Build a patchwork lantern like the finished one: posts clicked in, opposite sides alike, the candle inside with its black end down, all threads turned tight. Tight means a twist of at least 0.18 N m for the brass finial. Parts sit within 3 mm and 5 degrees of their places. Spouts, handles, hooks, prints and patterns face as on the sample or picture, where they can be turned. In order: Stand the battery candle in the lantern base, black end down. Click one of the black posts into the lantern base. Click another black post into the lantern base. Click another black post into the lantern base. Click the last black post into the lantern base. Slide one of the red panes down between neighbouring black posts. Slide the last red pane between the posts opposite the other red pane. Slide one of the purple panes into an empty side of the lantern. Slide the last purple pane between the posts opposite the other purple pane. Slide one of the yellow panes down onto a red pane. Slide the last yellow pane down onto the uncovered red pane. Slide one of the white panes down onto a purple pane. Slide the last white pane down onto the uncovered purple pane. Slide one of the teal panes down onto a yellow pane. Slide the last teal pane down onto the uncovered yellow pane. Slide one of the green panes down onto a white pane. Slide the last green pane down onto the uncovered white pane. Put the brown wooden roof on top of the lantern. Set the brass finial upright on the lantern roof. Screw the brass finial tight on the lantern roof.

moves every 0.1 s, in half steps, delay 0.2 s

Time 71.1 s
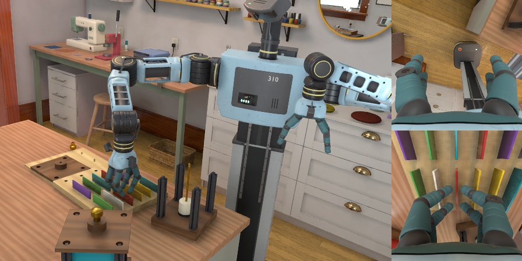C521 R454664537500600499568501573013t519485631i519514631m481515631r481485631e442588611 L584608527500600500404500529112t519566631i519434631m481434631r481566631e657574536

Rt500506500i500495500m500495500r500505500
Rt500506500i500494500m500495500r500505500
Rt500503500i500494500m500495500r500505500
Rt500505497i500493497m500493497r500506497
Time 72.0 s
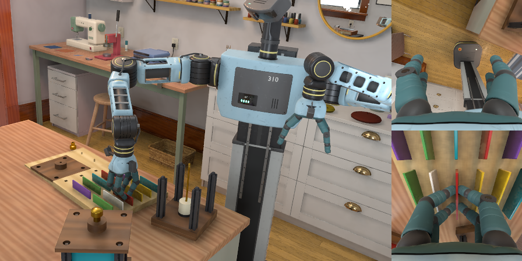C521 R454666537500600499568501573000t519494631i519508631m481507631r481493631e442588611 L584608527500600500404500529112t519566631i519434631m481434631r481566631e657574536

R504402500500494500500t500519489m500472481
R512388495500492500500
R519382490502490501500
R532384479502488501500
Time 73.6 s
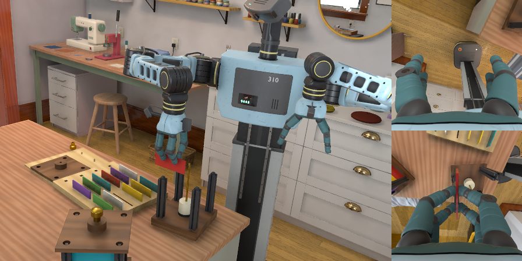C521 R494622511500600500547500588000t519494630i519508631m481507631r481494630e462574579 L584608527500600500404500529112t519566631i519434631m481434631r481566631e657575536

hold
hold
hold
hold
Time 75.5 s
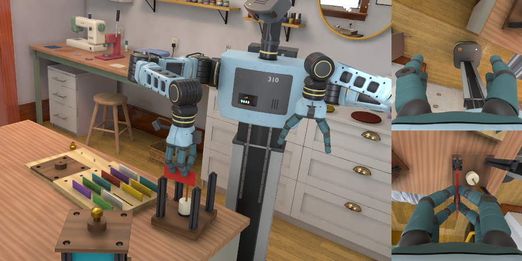C521 R497628509500600499544501590000t519494630i519508631m481507631r481494630e462576578 L584608527500600500404500529112t519566631i519434631m481434631r481566631e657575536

hold
hold
R501500503
hold
Rt500518490i500470480m500471481
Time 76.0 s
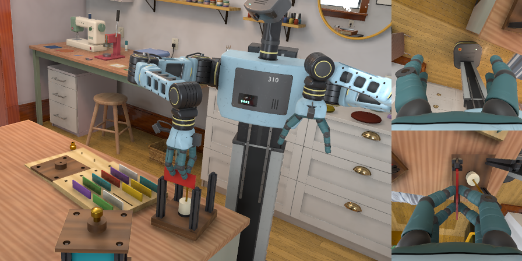C521 R497630509500600499544501590000t519494630i519508631m481507631r481494630e462577578 L584608527500600500404500529112t519566631i519434631m481434631r481566631e657575536

R499510502
R499526502
R499552502
R499574502
R499590502
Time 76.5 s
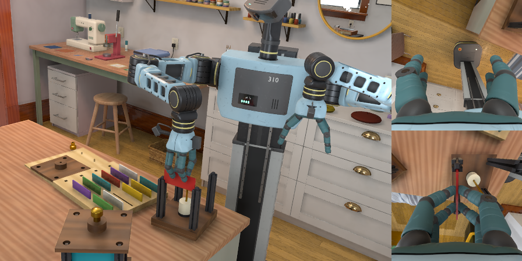C521 R497633509500600499544501590000t519494630i519508631m481507631r481494631e462578578 L584608527500600500404500529112t519566631i519434631m481434631r481566631e657575536

R501598503
R501592503
R501582503
R499560502
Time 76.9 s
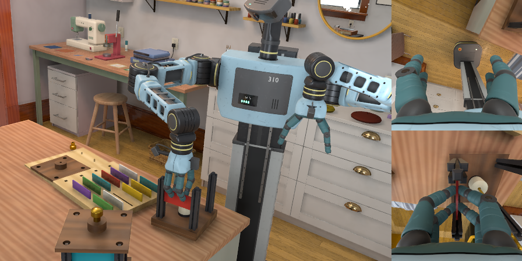C521 R497649509500600500544500590000t519494630i519508631m481507631r481494631e462584577 L584608527500600500404500529112t519566631i519434631m481434631r481566631e657575536

R499538502
R501520503
Rt500517491i500471481m500472482r500527483
R499504502500500500500t500509496i500485493m500486493r500514493
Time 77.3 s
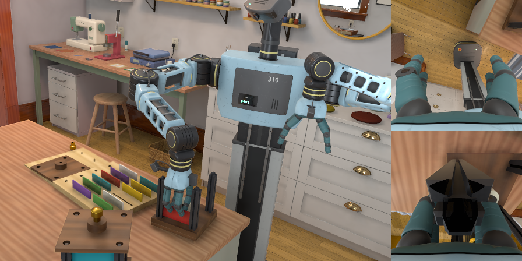C521 R497660509500600499544500590000t519494630i519508631m481507631r481494631e463590577 L584608527500600500404500529112t519566631i519434631m481434631r481566631e657575536

R499502502t500499500i500501500m500501500r500499500
Rt500498500i500503500m500502500r500498500
Rt500496500i500504500m500504500r500496500
Rt500494500i500505500m500506500r500494500
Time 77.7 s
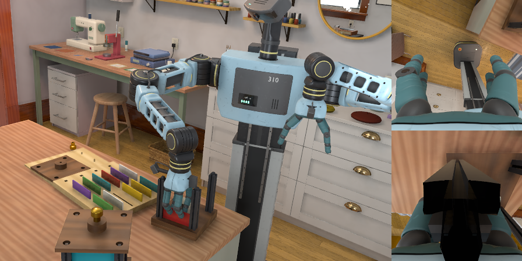C521 R497661509500600499544500590001t519492631i519510631m481509631r481492631e463590577 L584608527500600500404500529112t519566631i519434631m481434631r481566631e657575536

Rt500494500i500505500m500506500r500494500
Ri500503500m500503500r500496500
hold
R501484503
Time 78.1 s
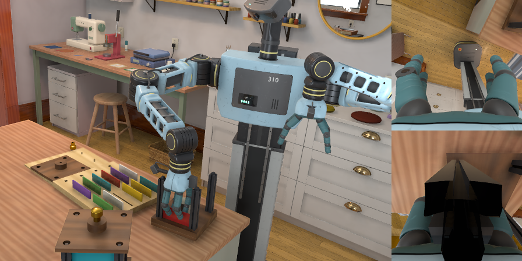C521 R497661509500600499544500590012t519486631i519515631m481515631r481486631e463590577 L584608527500600500404500529112t519566631i519434631m481434631r481566631e657575536

R501462503
R501430503
R501402503e496454503 Le498498499
R501386503e499444502
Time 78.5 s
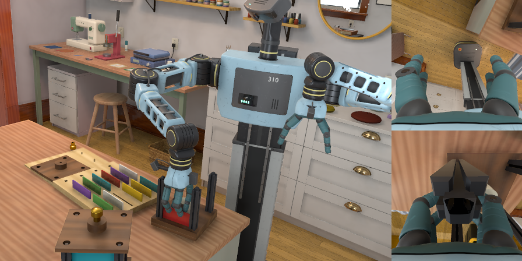C521 R497657509500600499544500590013t519485631i519515631m481515631r481486631e463589577 L584608527500600500404500529112t519566631i519434631m481434631r481566631e657575536

R501380503e502446501
R491394511500502500500
R478414522500506500500m500501500r500499500
R458448543502510501500
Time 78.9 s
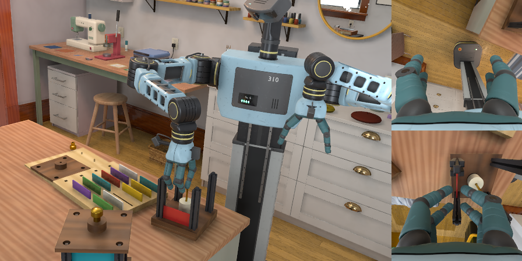C521 R497637509500600499544501590013t519485631i519515631m481515631r481486631e462580578 L584608527500600500404500529112t519566631i519434631m481434631r481566631e657574536

R435476562502512501500
R419502578502514501500
R411520585501512498500
R410532587501512498500
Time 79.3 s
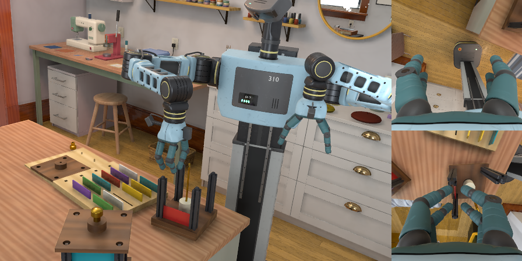C521 R487628519500600499550501586013t519485631i519515631m481515631r481485631e453576588 L584608527500600500404500529112t519566631i519434631m481434631r481566631e657574536

R414538584502510501500
R415544583502510501500
R416546584502510501500
R416548584502512501500
